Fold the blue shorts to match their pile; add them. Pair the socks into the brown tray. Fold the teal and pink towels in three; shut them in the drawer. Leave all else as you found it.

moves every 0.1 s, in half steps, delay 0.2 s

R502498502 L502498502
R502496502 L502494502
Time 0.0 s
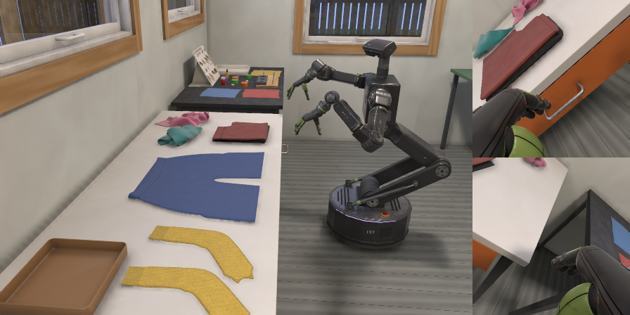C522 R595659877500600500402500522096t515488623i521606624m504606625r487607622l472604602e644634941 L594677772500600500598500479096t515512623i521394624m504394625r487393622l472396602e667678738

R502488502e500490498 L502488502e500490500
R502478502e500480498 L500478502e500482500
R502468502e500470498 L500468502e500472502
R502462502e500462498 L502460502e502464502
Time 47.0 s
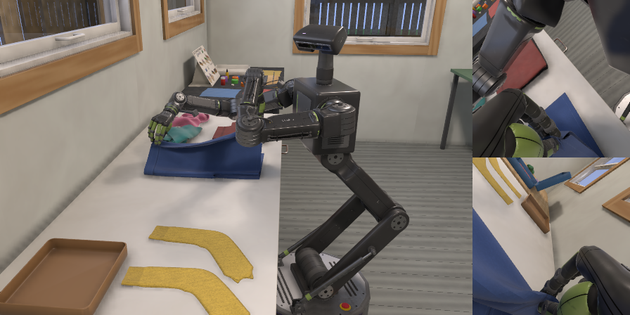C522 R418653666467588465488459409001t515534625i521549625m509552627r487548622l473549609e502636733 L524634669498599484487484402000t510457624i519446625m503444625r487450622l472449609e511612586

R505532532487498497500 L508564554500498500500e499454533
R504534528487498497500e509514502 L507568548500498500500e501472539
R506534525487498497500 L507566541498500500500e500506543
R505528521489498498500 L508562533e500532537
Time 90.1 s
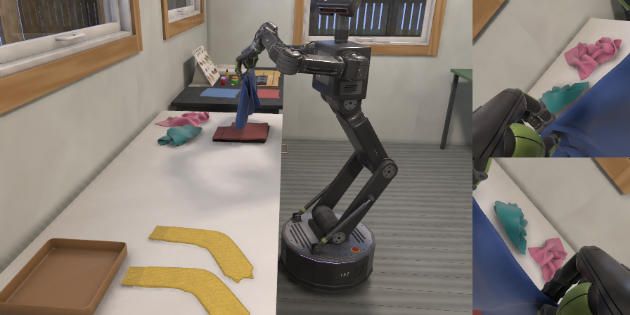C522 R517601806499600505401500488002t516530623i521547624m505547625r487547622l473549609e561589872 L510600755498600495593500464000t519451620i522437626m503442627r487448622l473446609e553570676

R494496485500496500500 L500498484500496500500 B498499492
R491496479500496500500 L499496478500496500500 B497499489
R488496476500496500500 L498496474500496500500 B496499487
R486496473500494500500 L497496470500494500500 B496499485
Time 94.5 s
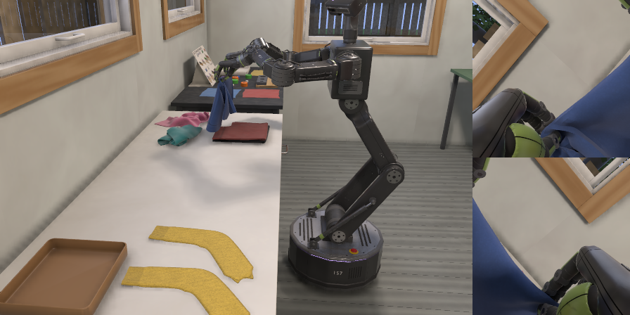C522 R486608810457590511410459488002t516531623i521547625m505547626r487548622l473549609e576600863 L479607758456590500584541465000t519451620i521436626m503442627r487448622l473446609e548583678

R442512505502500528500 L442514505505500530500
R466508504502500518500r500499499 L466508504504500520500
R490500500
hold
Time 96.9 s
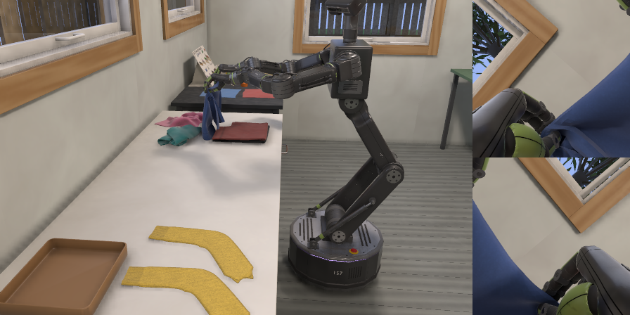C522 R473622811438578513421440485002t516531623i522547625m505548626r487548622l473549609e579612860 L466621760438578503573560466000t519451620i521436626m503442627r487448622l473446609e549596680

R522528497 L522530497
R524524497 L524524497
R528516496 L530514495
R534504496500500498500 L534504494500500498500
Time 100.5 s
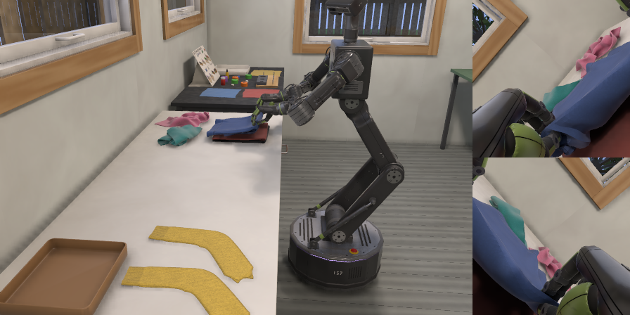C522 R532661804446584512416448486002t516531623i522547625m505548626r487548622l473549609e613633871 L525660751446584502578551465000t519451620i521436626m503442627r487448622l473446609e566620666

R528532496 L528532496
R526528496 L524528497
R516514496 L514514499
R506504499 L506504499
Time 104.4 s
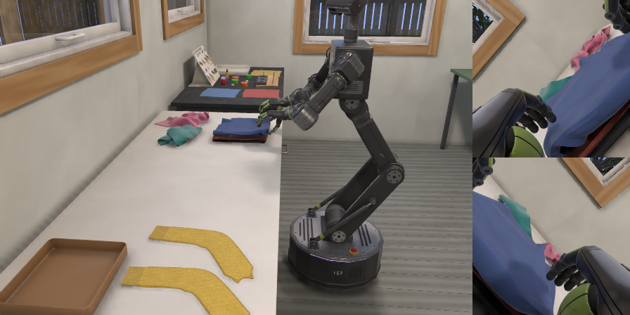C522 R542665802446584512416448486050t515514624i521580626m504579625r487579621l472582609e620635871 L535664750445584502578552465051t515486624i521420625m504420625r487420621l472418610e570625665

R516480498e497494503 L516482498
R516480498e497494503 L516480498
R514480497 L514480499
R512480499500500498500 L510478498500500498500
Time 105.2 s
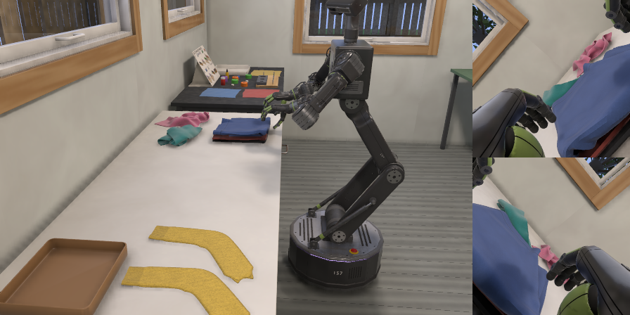C522 R546656802449585510414451486050t515514624i521580626m504579625r487579621l472582609e619632874 L540656749448585503579549464051t515486624i521420625m504420625r487420621l472418610e570623663

R474456520492488475500 L468458485501508475500e492434467
R476456520490490476500 L470458484501508475500
R476456520490490476500 L470458484502508475500
R476454522493488477500 L467456483502510475500
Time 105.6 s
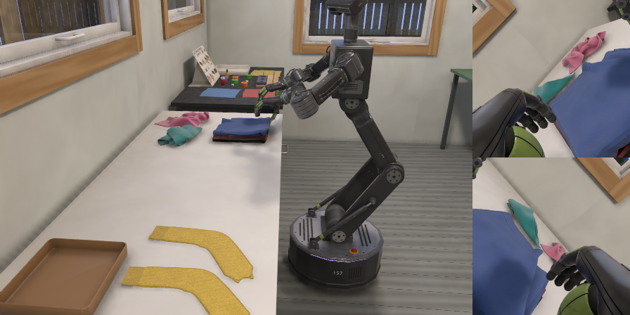C522 R540648807465594502408466480050t515514624i521580626m504579625r487579621l472582609e613620880 L533648746466594506585534459051t515486624i521420625m504420625r487420621l472418610e568608656

R475448524498482480500 L466448479498512480500
R472440529503478485500 L463440474495514487500
R470434531505474487500 L461436472493516489500
R472434531505474487500 L461436472493518489500
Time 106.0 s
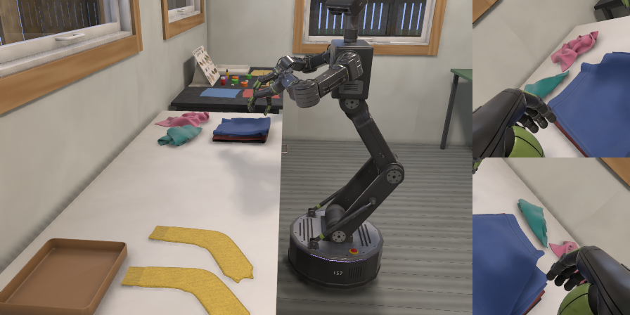C522 R535638811482598496406481472050t515514624i521580626m504579625r487579621l472582609e609608884 L526638742483598508586519453051t515486624i521420625m504420625r487420621l472418610e568596650

R470434531505474487500 L463434472493518487500
R470436531506474488500 L462434470491516488500
R472436531506474488500 L463436472491516490500e488462509
R474440531506476488500 L466442475491516490500
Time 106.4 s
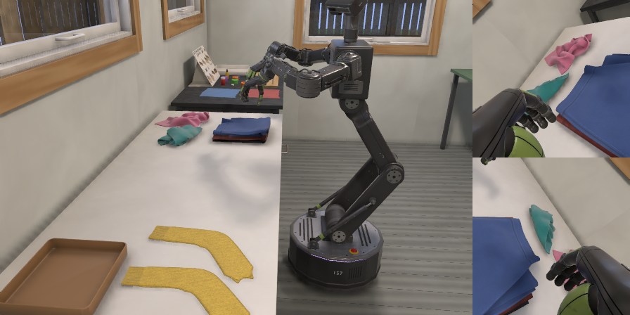C522 R528624819492600497412492454050t515514624i521580626m504579625r487579621l472582609e603599885 L518624736493600505580509441051t515486624i521420625m504420625r487420621l472418610e569587648

R486462518503484493500 L480462484497510495500
L497486495500504498500
hold
hold
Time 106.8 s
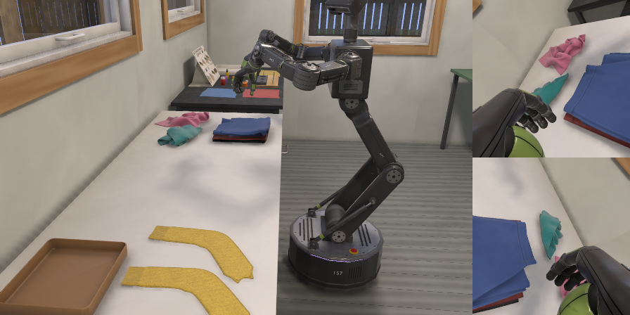C522 R523613825500600500420500439050t515514624i521580626m504579625r487579621l472582609e597594882 L511613730500600500574500433051t515486624i521420625m504420625r487420621l472418610e567580650

R502498500
hold
hold
R500500500
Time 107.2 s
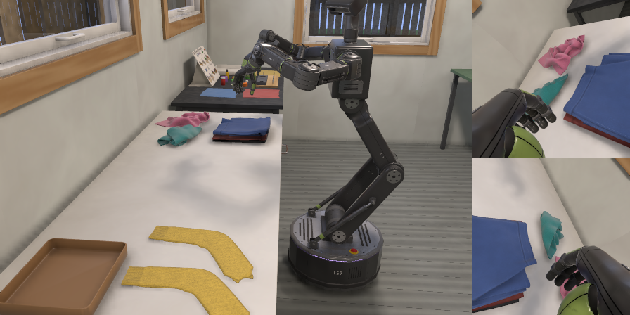C522 R523613824500600500420500439050t515514624i521580626m504579625r487579621l472582609e597594883 L511613730500600500574500433051t515486624i521420625m504420625r487420621l472418610e567580650

hold
hold
hold
B500501500
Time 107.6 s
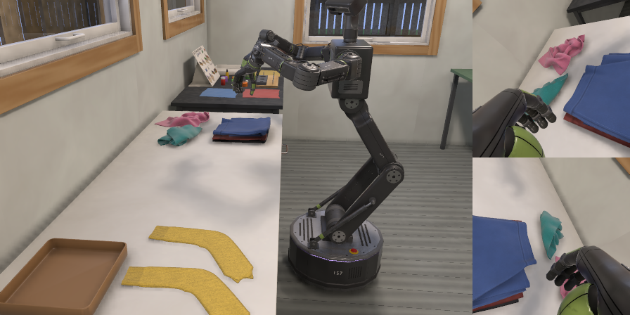C522 R523613824500600500420500439050t515514624i521580626m504579625r487579621l472582609e596594882 L511613730500600500574500433051t515486624i521420625m504420625r487420621l472418610e567580650

B501506501
B501512502
B502519503
L500500492 B503526503
B503532504
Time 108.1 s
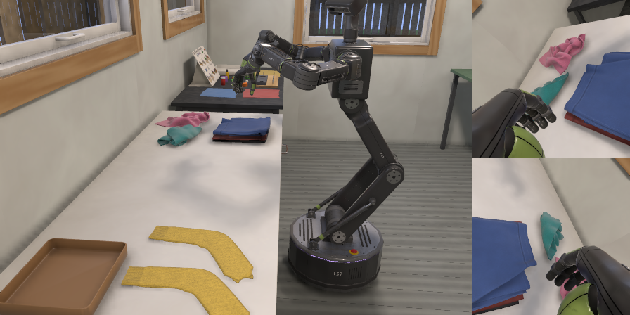C522 R522613823500600500421500439050t515514624i521580626m504579625r487579621l472582609e595594880 L510613728500600500574500433051t515486624i521420625m504420625r487420621l472418610e567580647

B504537505
B505542506
B505547507
B505551508
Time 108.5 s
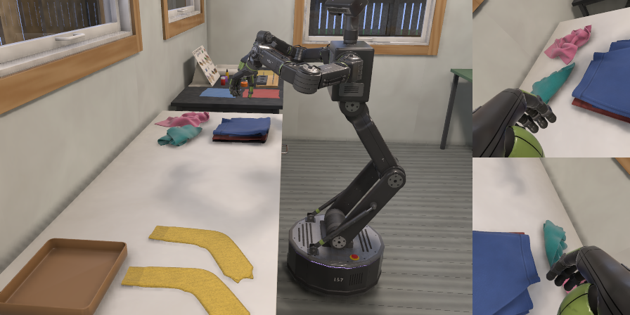C522 R518613807500600500421500438050t515514624i521580626m504579625r487579621l472582609e591594866 L507613713500600500575500434051t515486624i521420625m504420625r487420621l472418610e565580633

B505555508
B506558508
B506562509
B506564509
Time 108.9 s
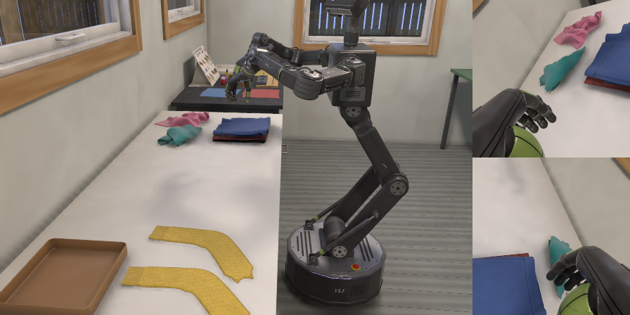C522 R512613783500600500423500436050t515514624i521580626m504579625r487579621l472582609e583594843 L503613689500600500576500436051t515486624i521420625m504420625r487420621l472418610e563580610

B507565509
B507565509
B507566510
B507566510
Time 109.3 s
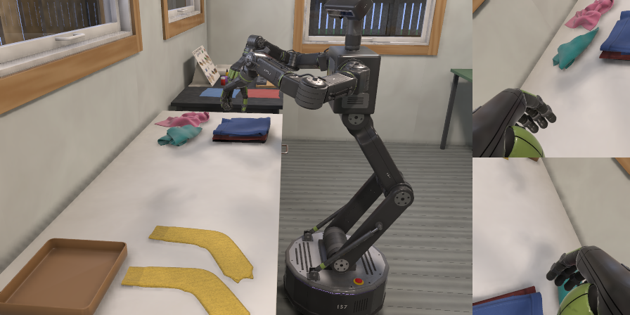C522 R505613752500600500425500434050t515514624i521580626m504579625r487579621l472582609e575594815 L499613657500600500578500438051t515486624i521420625m504420625r487420621l472418610e560580581

B506565509
B506563509
B506560509
B506557508
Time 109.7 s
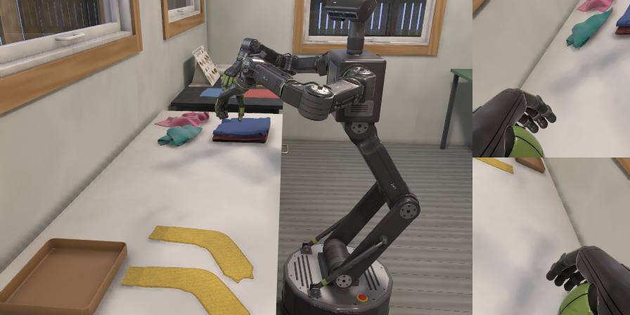C522 R498613720500600500426500432050t515514624i521580626m504579625r487579621l472582609e566594784 L495613625500600500580500440051t515486624i521420625m504420625r487420621l472418610e559580550

B506554507
B505550507
B504545507
B504540506
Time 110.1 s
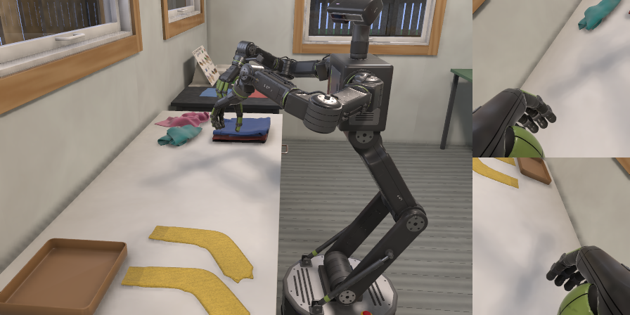C522 R494613691500600500428500430050t515514624i521580626m504579625r487579621l472582609e560594758 L493613596500600500581500442051t515486624i521420625m504420625r487420621l472418610e558580523

B504535505
B503529504
B502522503
B502516502
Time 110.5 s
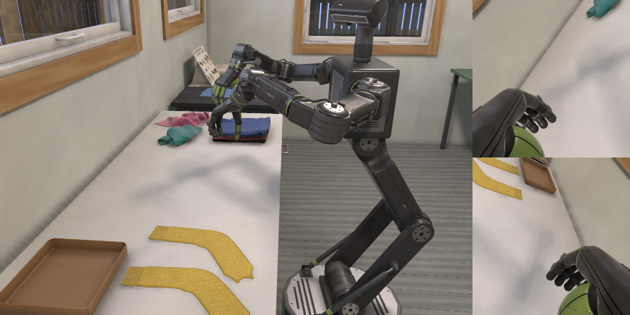C522 R491613671500600500430500429050t515514624i521580626m504579625r487579621l472582609e556594739 L492613576500600501582500443051t515486624i521420625m504420625r487420621l472418610e558580504

R503498505 B502510501
B501505501
B502505502
B505511503
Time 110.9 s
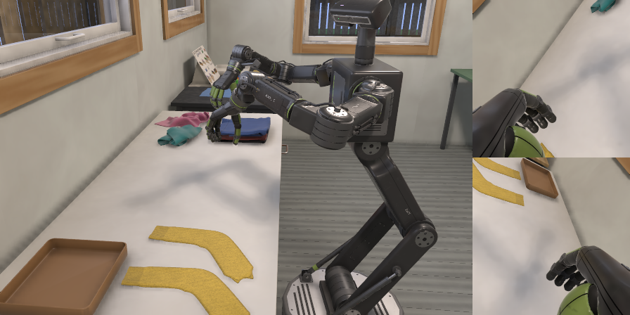C522 R489613662500600500430500429050t515514624i521580626m504579625r487579621l472582609e554594731 L491613567500600500583500444051t515486624i521420625m504420625r487420621l472418610e558580496

B509519506
B513527508
B517534511
B520541513
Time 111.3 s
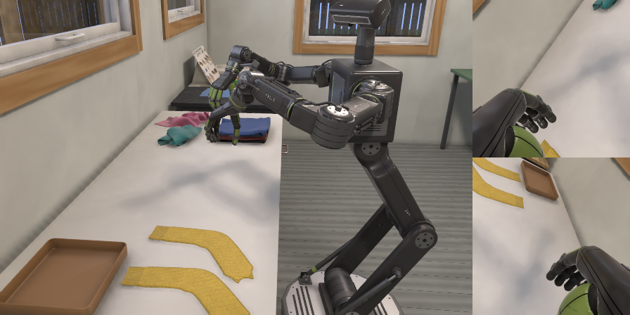C522 R487613658500600499431499428050t515514624i521580626m504579625r487579621l472582609e551594725 L490612563500600500583500445051t515486624i521420625m504420625r487420621l472418610e557580491

B522547514
B525552515
B526555517
B528559519
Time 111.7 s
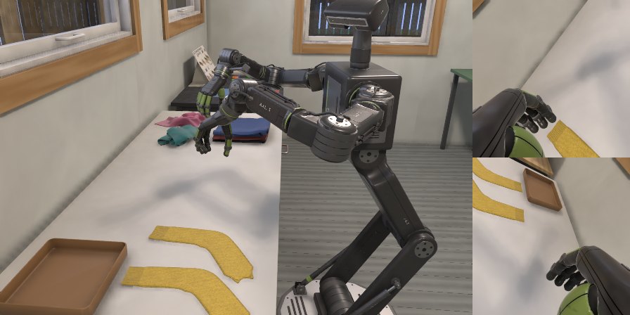C522 R477613634500600500433500425050t515514624i521580626m504579625r487579621l472582609e538594705 L484613540500600500585500448051t515486624i521420625m504420625r487420621l472418610e554580471

B529561519
B530562519
B530563520
B529562519
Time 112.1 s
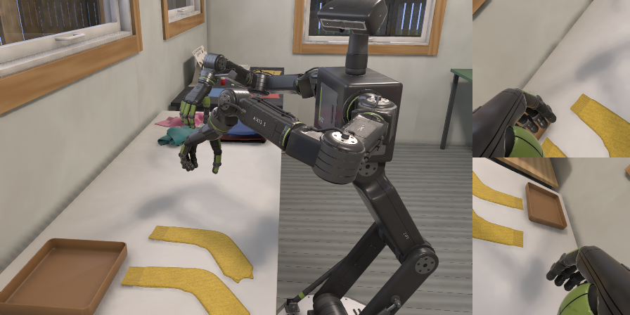C522 R465613601500600500438500422050t515514624i521580626m504579625r487579621l472582609e522594675 L476613507500600500588500453051t515486624i521420625m504420625r487420621l472418610e551580443

B528561519
B528558518
B526554517
B524550515
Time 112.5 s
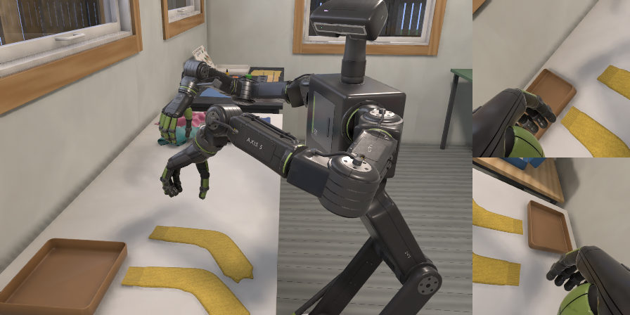C522 R454613564500600500442500418050t515514624i521580626m504579625r487579621l472582609e507594642 L471613471500600500591500458051t515486624i521420625m504420625r487420621l472418610e549580411

B521546514
B519540512
B516532510
B512525508
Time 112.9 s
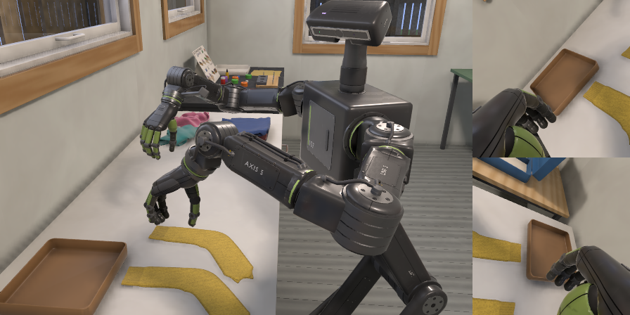C522 R446613534500600500446500416050t515514624i521580626m504579625r487579621l472582609e495594614 L468613441500600500593500463051t515486624i521420625m504420625r487420621l472418610e548580386

B508518506
B505510503
hold
hold
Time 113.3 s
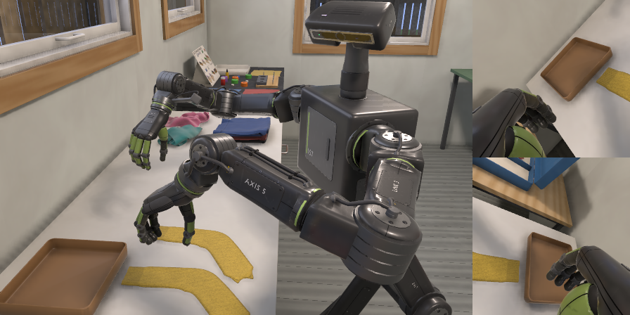C522 R443613518500600500449500414050t515514624i521580626m504579625r487579621l472582609e490594600 L467613426500600501594500465051t515486624i521420625m504420625r487420621l472418610e549580372

R502510510500508500500t500504500i500496500m500497500r500497500l500497500 L512506518498514500500t500495500i500503500m500503500r500503500l500502500 B500500500
R501520512500518502500t500505500i500495500m500495500r500495500l500495500 L520514526498528502500i500505500m500504500r500505500l500503500
R502524510502520502500i500498500m500499500 L523518528500532502500l500503500
R503524512502520502500t501516497i500492498m500496499 L525518529500532500500t500496500i500502500m500500501l500503500
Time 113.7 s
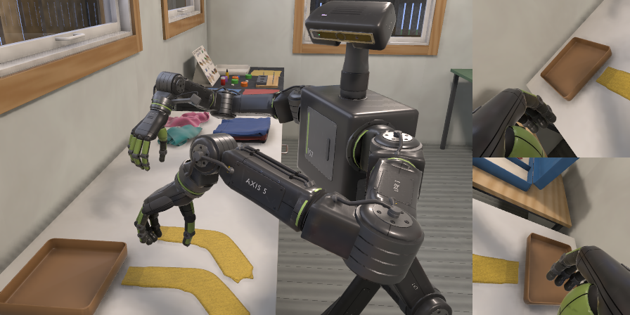C522 R443614518500600500447500415049t515515624i521579626m504579625r487579621l472581609e490594599 L468613427500600500592500461049t515485624i521421625m504421625r487421621l472419610e549581371

R501524514500522502500t500506499i500496499m500498499 L526518533498532500500t501487498i500506499m500502500
R502522516500520502500t501513498i500492499m500495500 L524518534498532502500t500497500i500502500m500501500
R504524516502520502500t499492502i500503501m500500501 L524518534498532502500t500503500i500499500m500502500
R501524514502520502500m500501501 L526516533498530500500t500507501
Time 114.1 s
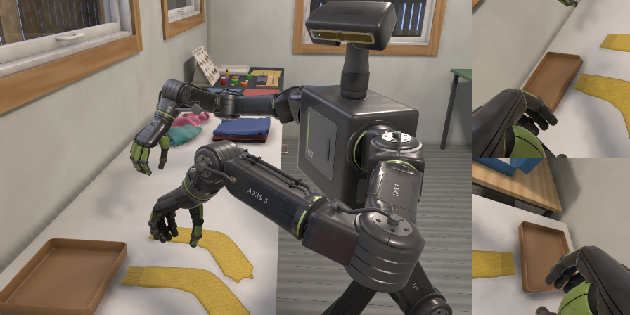C522 R442619520499600501434500425030t516527623i521571624m504574624r487575621l472577609e493596602 L472618433499600499580500440037t515477624i521426625m504424625r487425622l472423610e549583371

R501524514500520502500 L526516531500530500500
R503524514500520502500t500496500 L523518530500532502500
R503524514502520502500 L524518532498532502500
R501524514502522502500 L526516533498532500500
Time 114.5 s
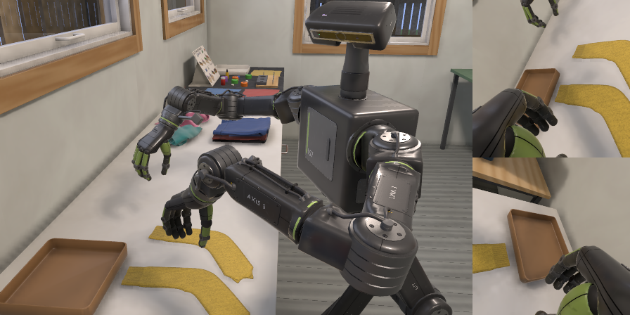C522 R442625524498600502423500436038t515521625i521573625m504574625r487575621l472577609e495597604 L477622440497600498563500423039t515480624i521426625m504426625r487425622l472423610e548586372

R501522514500522502500 L526516531498532500500e485506507
R503522514500518502500 L523516530500530500500e485504507
R502514510500510500500 L514510517500518500500
R503504503500504500500 L505502505
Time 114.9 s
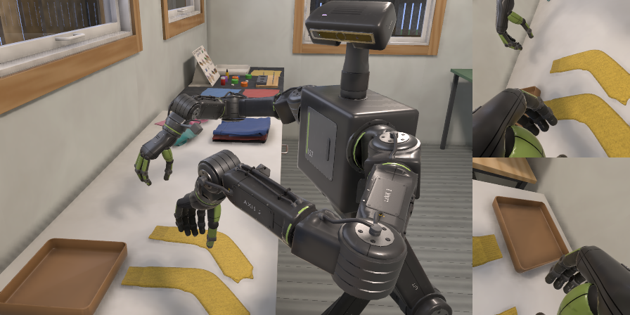C522 R442631527497600504414500449040t515519624i521574625m504574625r487575621l472577609e497599606 L482626447496600498543500409040t515481624i521425625m504426625r487425622l472423610e545588373

hold
hold
hold
hold
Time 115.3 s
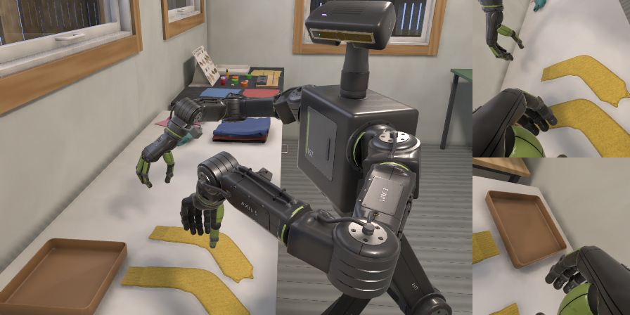C522 R442633528497600504411499454040t515519624i521574625m504574625r487575621l472577609e498599606 L483628450495600498535500406040t515481624i521425625m504426625r487425622l472423610e544588374

R501522506500512500500 L514526526
R500546510502524500500 L526554551
R499556513502528500500 L531564563
R499554513500528500500 L528562561500498502500
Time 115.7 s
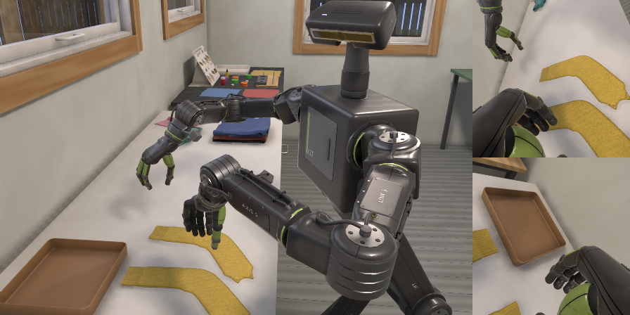C522 R442636529498600504409500459040t515519624i521574625m504574625r487575621l472577609e498600606 L485632453496600498535500406040t515481624i521425625m504426625r487425622l472423610e543589374

R501554512500526500500 L528562561
R501554512500526500500 L530562561
R501554512500528500500 L530562559
R501554512500528502500 L528562559
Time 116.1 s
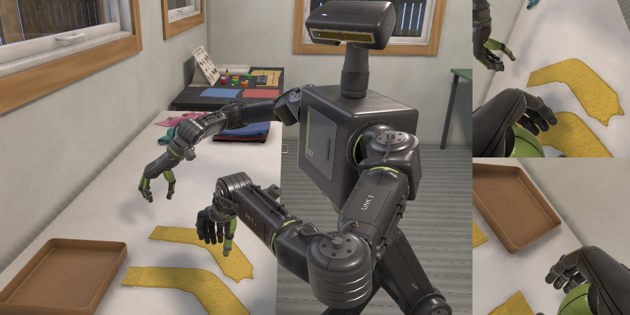C522 R442649532499600505402500479040t515519624i521574625m504574625r487575621l472577609e499606605 L491646467495600498536500407040t515481624i521425625m504426625r487425622l472423610e538597379

R501554512500528502500e499522488 L528562559
R501554512500528500500 L530562559
R500552510500526500500 L530562559500498502500
R500550510502524500500 L527558553e487550542
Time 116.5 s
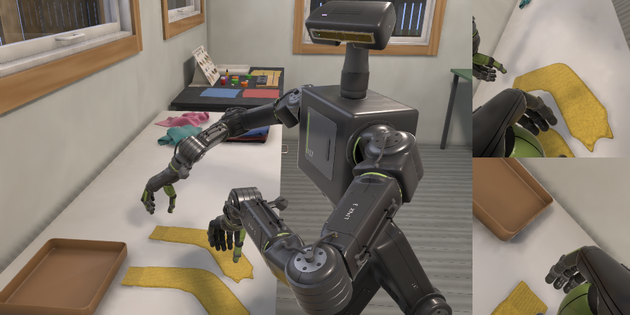C522 R441661535500600505400500500040t515519624i521574625m504574625r487575621l472577609e500611603 L496660480495600498536500407040t515481624i521425625m504426625r487425622l472423610e532607386

R501530506502516500500 L518536535
hold
hold
hold
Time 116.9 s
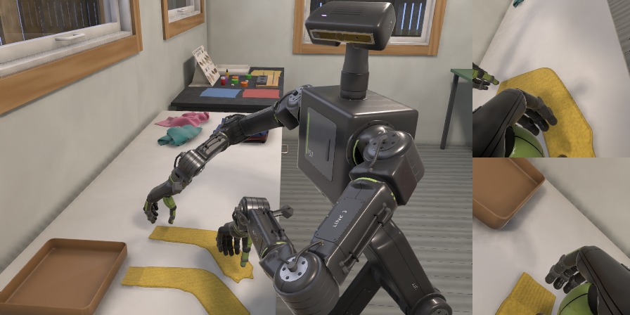C522 R441670537501600506401500515040t515519624i521574625m504574625r487575621l472577609e500616600 L500670490495600498537500407040t515481624i521425625m504426625r487425622l472423610e529618395

hold
hold
L502498498
L501498496
hold
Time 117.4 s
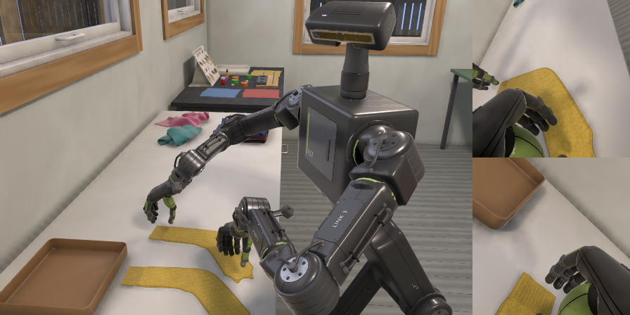C522 R441670536501600506401500515040t515519624i521574625m504574625r487575621l472577609e500616600 L500670490495600498537500407040t515481624i521425625m504426625r487425622l472423610e529618395

hold
hold
R502500498 L502502500
R502504498 L502506500
R502508498 L504508499
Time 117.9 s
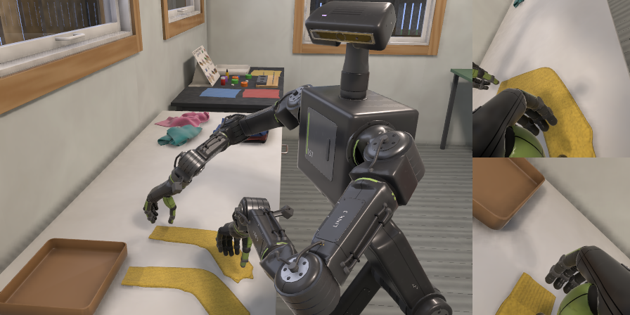C522 R441670536501600506401500515040t515519624i521574625m504574625r487575621l472577609e500616600 L500670489495600498537500407040t515481624i521425625m504426625r487425622l472423610e529618394

R502508500 L504510499
R504510499498500502500 L504510499
R502510500 L504508499
R502508498 L502508502
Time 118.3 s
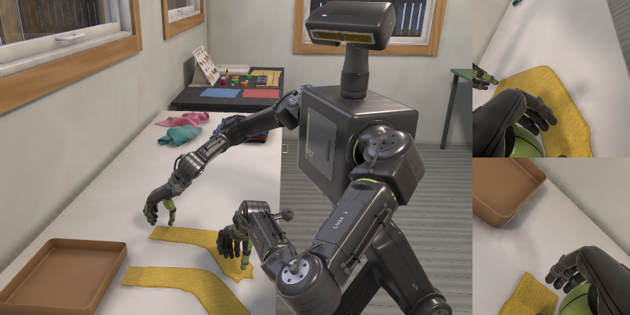C522 R441672536501600506401500515040t515519624i521574625m504574625r487575621l472577609e500617599 L500673489495600498537500407040t515481624i521425625m504426625r487425622l472423610e530619394

R502508498 L502510500500500498500
R502510498 L502510500
R502508500 L504510499
R502508500 L504508499
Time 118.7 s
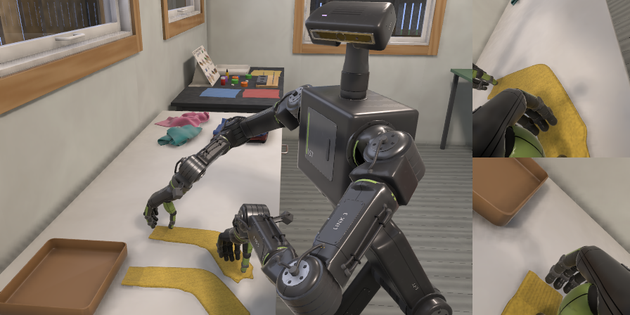C522 R441675536500600505401500515040t515519624i521574625m504574625r487575621l472577609e500618599 L500675489496600498537499407040t515481624i521425625m504426625r487425622l472423610e530620395

R502508500 L502508500
R502508498 L502508500
R502508498 L502508500
R502508500 L502508500
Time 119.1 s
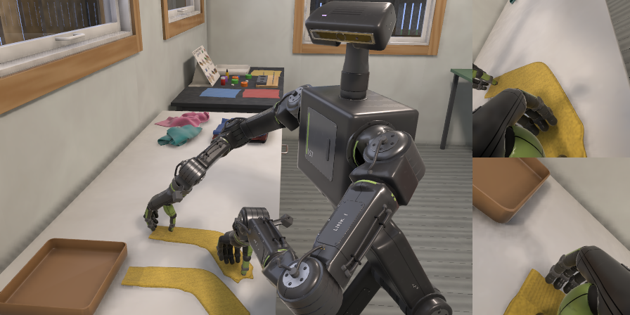C522 R441677536500600505401500515040t515519624i521574625m504574625r487575621l472577609e501619599 L501677489496600498537499407040t515481624i521425625m504426625r487425622l472423610e531621395

R502506500 L502508500
R502506500 L502508500
R502496500 L502498500
Li500499501
